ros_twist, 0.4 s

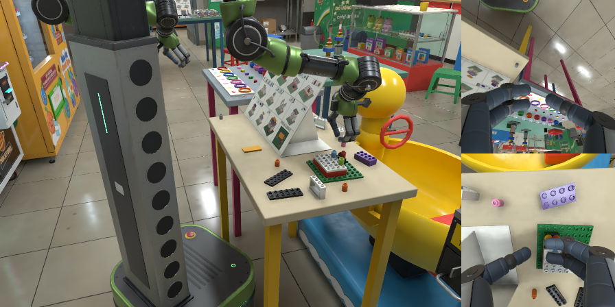R 387 -401 73, -1 1 -100, -46 -89 0, 19, tips 0 -18 129, 12 17 131, -12 18 131. L 271 240 243, 42 3 -91, -1 100 4, 20, tips 0 19 130, 12 -18 131, -12 -18 131. Base. Camera -543 -845 542, 62 63 -46, 70 -71 -3

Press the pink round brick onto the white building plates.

right_twist: {linear: {x: 0.190, y: 0.071, z: -0.056}, angular: {x: -0.01, y: -0.02, z: 0.55}}
right_gripper: {position: 0.019}
right_thumb: {thumb_x: 0.000, thumb_y: 0.000, thumb_z: 0.000}
right_index: {index_x: 0.000, index_y: 0.000, index_z: 0.000}
right_middle: {middle_x: 0.000, middle_y: 0.000, middle_z: 0.000}
left_twist: {linear: {x: 0.003, y: -0.001, z: -0.001}, angular: {x: 0.00, y: 0.00, z: 0.00}}
left_gripper: {position: 0.020}
left_thumb: {thumb_x: 0.000, thumb_y: 0.000, thumb_z: 0.000}
left_index: {index_x: 0.000, index_y: 0.000, index_z: 0.000}
left_middle: {middle_x: 0.000, middle_y: 0.000, middle_z: 0.000}
cmd_vel: {linear: {x: 0.000, y: 0.000}, angular: {z: 0.000}}
